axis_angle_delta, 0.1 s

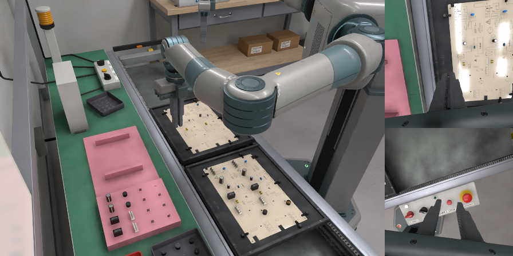R 516 -257 152, 0 0 -100, 2 -100 0, 36. L 584 227 50, 0 1 -100, -85 -53 -1, 6. Base. Camera 491 1034 662, 4 -79 -62, -100 -6 1

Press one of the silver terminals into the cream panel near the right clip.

right position: 0.0 0.0 0.0; rotation: 1.00 0.08 -0.04 0.1
left position: -0.8 -6.8 -0.5; rotation: -0.69 0.03 0.72 0.7; gripper: 0.0
base: 0.0 0.0 0.0
